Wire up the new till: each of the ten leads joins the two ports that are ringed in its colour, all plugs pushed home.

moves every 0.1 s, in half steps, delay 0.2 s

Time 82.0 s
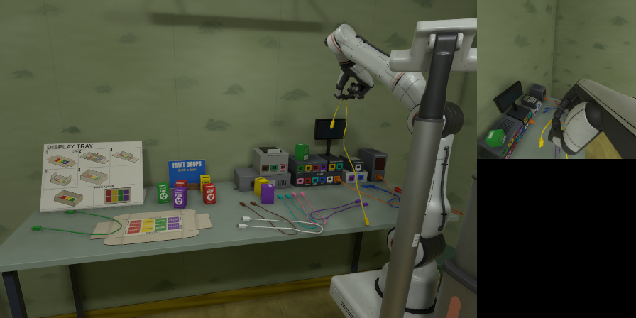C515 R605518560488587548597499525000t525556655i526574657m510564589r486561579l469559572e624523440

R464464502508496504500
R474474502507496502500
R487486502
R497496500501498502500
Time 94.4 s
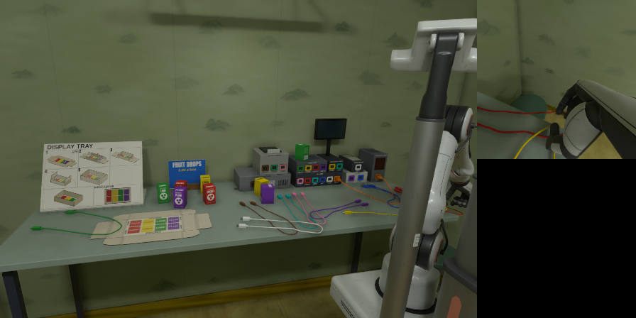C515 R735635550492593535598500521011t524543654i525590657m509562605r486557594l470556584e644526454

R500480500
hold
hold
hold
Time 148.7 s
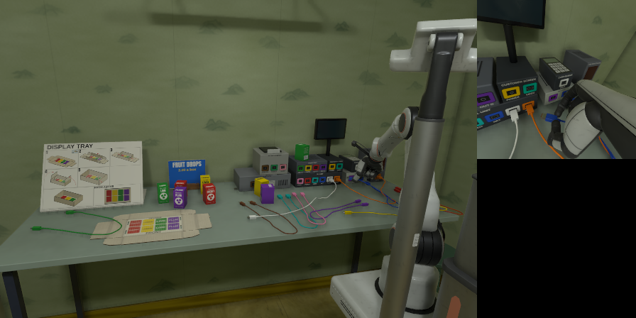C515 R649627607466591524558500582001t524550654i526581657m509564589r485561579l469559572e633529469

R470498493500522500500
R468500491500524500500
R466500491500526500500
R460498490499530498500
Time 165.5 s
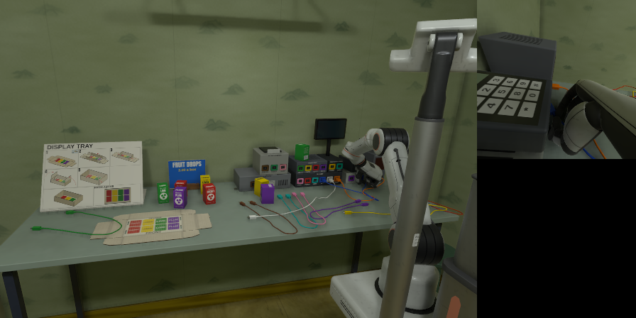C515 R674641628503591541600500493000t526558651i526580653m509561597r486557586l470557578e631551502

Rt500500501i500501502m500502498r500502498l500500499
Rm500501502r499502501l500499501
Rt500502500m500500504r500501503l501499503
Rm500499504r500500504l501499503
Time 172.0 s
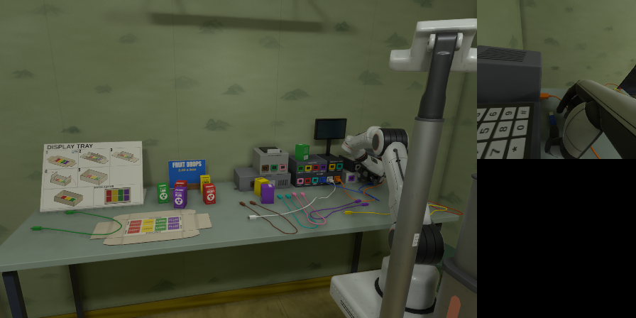C515 R680634625510591540597500476019t524538655i524595657m509562606r486558594l470556584e631551502

R502524499
R499512498
hold
hold
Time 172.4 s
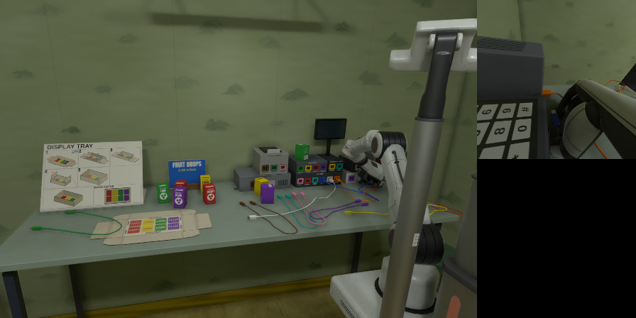C515 R681640626511591540597500475019t524538655i524595657m509562606r486558594l470556584e632555505

Ri500501499
Rt500504500i500497499
Rt500506500i500495500
Rt500505500
Ri500495500
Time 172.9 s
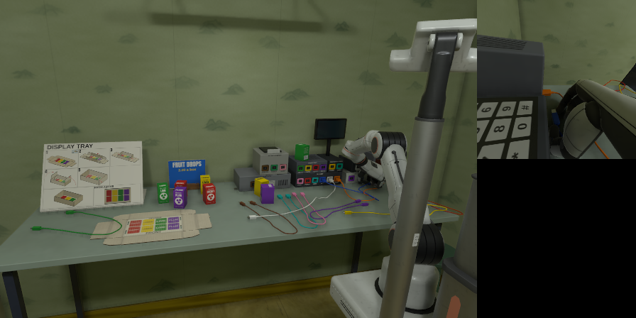C515 R681640626511591540597500475018t524539655i524595656m509562606r486558594l470556584e632555505

Rt500498500i500499500
Rt501500499i501496498m500500499r500500499
Rt501505498i501493497m500499495r500500496l500500496
Rt501508497i502490496l501500496
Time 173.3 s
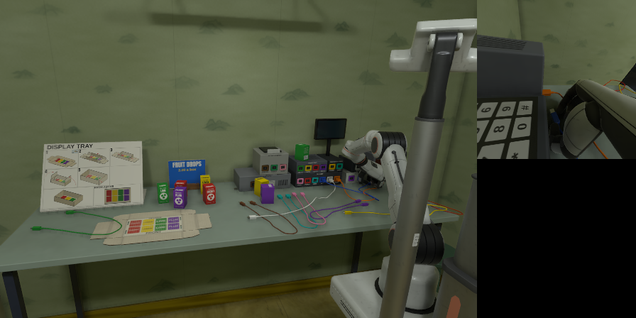C515 R681640626511591540597500475012t524543655i524590657m509562605r486558594l470556584e632555505

Rt500508497m500500495r500500496l501501496
Rt500503500i500497500m500500495r500500496l501501496
Rt500499501i500500501r500500496
Rt500499501m500500496r500501496l500501497
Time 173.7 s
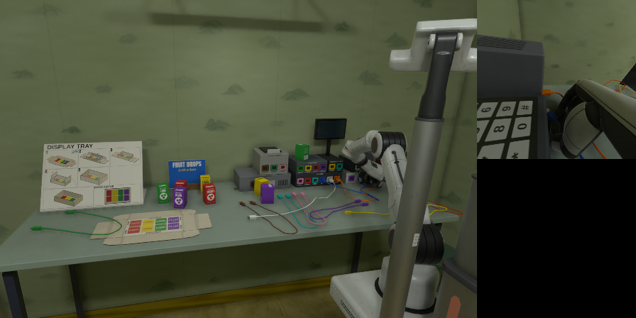C515 R681640626511591540597500475002t525549652i526582654m509561600r486557590l470556580e632555505

Rt500501501i500499501m500500496r499501496l500501497
Rt500503500i500497500m500500496r499501496l500501497
Rt499504501i499498502m500500511r500499509l500498508
Rt499500501i499502501
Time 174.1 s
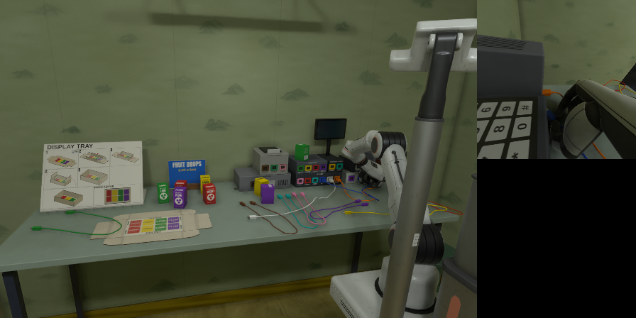C515 R681640626511591540597500475002t525549653i526582655m509562595r486558585l470557576e632555505

Rt500502500i500499500m500501510r500500508
Rt500503499i500497499m500501499r500501499l501501499
Rm500500496r500500496l501501497
Rt500503499m500500495r500500496l501501496
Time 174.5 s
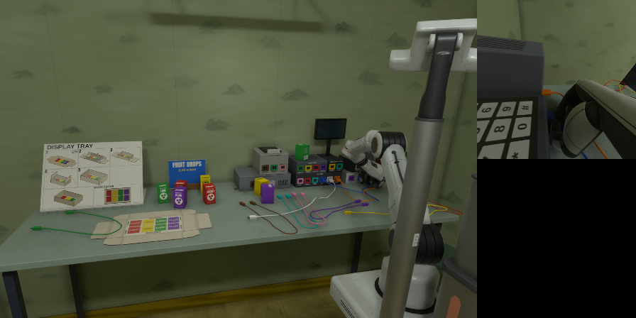C515 R681640626511591540597500475000t524551654i526582656m509561604r486557592l469555583e632555505

Rt501504499i501496498m500500495r500500496l500501497
Rt501505498m500500495r500500496l500501497
Rt500506498i501495498m500500496r500501496l500501497
Ri501494497m500500496r499501496l500501497
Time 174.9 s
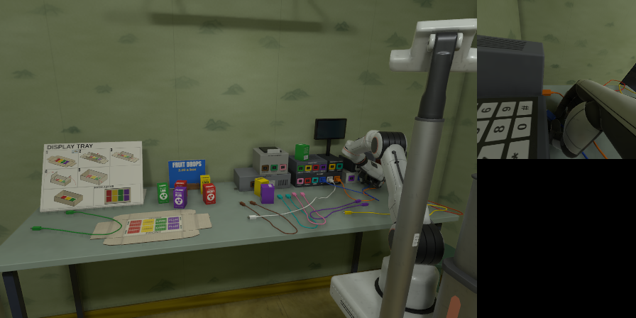C515 R681640626511591540597500475000t525551654i526581656m509562599r486557588l470557580e632555505

Rm500500496r499501496l500501497
Rt500504498i500496498m500500496r499501496l500501497
Rm500501497l500501497
R501500494500490500500i501496498m500502498r500502498
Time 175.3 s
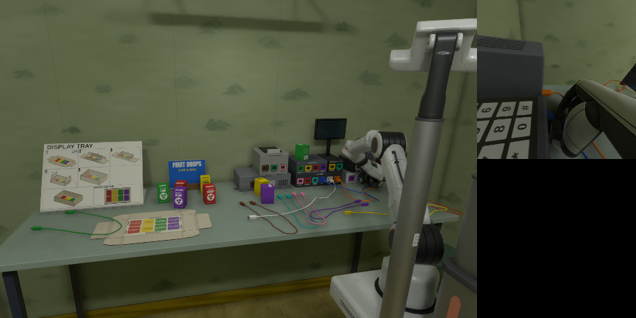C515 R681640626511591540597500475000t525552654i526581656m509562594r486558583l469558576e632555505

R502500486500474497500
R503500480499466496500r500502499
R501498479501462494500t500504499i500496499m500500499
R501498482501464494500t500503499i500497499
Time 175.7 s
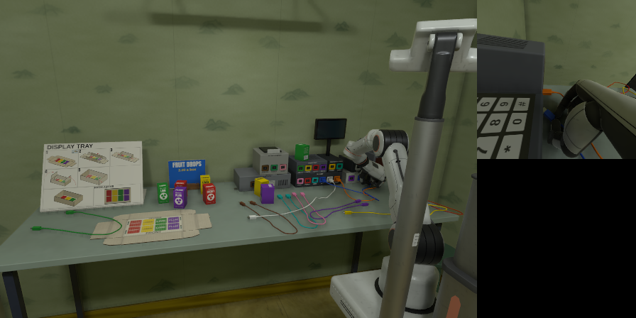C515 R681641625508591541599499483000t525553653i526579656m509563590r486560580l469559573e632551502

R502498483500470497500t500504499i500496499
R502498489499480498500t501504499i501496498m500500501
Rt501505499i501495498l501500501
Rt501506498i501494497
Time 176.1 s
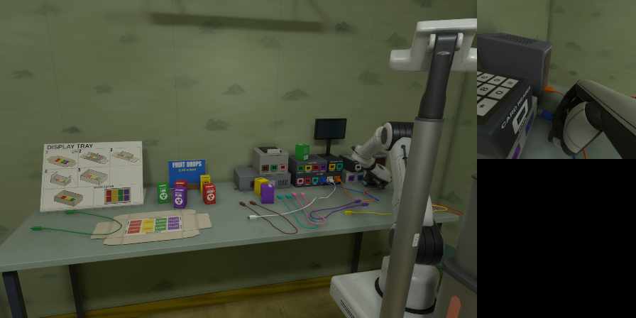C515 R681641622500591542599496509000t525556653i526577655m510563589r486561580l469559573e634543494

Rt500507497i501493497l501500500
R496498498m500501499
R488498497
R479498496t501507497
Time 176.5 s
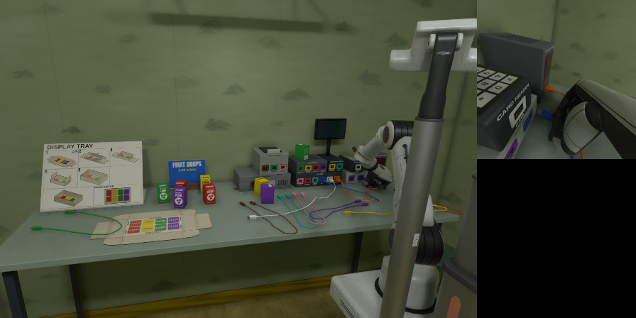C515 R681641621499591541599495513000t525557653i526576655m510563590r486561580l469559573e634543493

R475498497
R480496497
hold
R499498498i502492496r500501499
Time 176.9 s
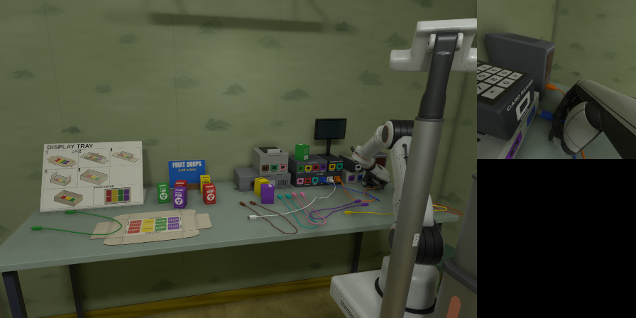C515 R677641621499591541599495513000t525557654i526576656m510564589r486561580l469559573e633542492

Rl500500499
hold
Rt501508496i501492496
hold
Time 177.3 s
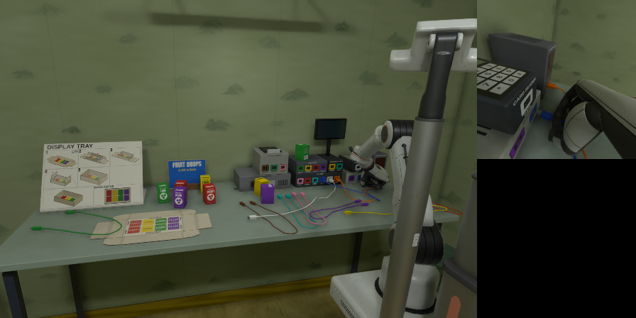C515 R676641621499591541599495513000t525557654i527576656m510564589r486561580l469559572e633542492

R500498500
hold
hold
R497496500t500507497i501494497m500499501r499499501l500500501
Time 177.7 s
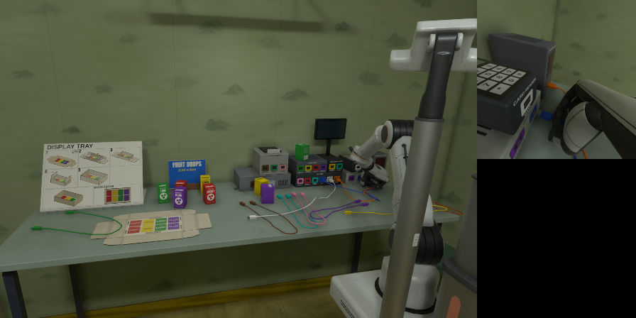C515 R676641621499591541599495513000t525557654i527576656m510564589r486562579l469559572e633542492

R497496500500498500500t500500498i500500498m500497505r500498505l502497503
Rt500492501i499509500m499498511r500495508l501498506
Rt499488502i498512501r500497512l501498507
Rt499489502m500500506l500499505
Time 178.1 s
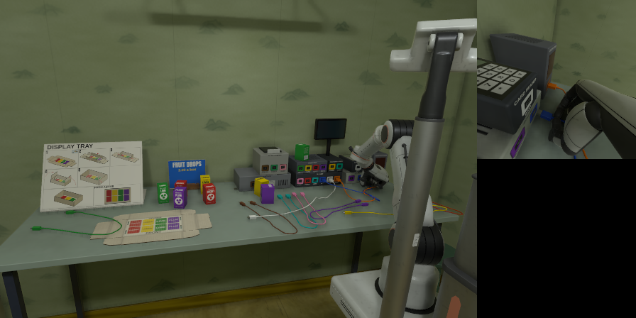C515 R676640621499591541599495513000t525556653i526577655m510562592r486560582l469557574e633542492

Rt500495500m500500503r500500506
Rt500498500i500501500m500500503l500500502
R500498500500502500500m500500503l501500502
R498498504500506500500m500500503l501500502
